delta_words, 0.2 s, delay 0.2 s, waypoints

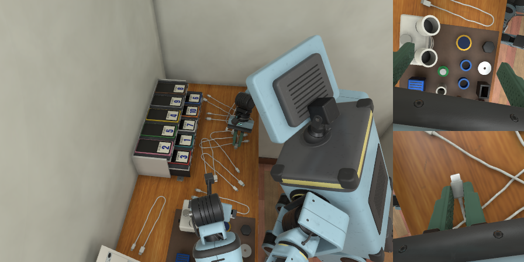R 141 1076 772, -17 86 -49, -95 0 32, 15. L 16 847 355, 9 91 40, 97 0 -24, 110. Base. Camera 1125, -4 78 62, 100 5 0

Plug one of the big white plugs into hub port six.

R left 40 away 60 cw 30 close 15 L down 1 B500500500
